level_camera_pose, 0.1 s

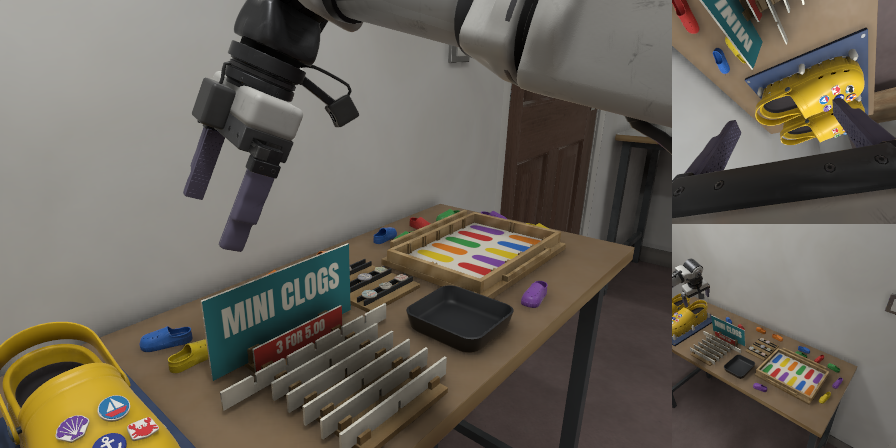R -122 138 444, -42 90 -8, 49 16 -86, 110. Base. Camera 385, -1 33 94, 100 3 0
R469535361458590492549516414110 B500500500

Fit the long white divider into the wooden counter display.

R476539369475597496559512420110
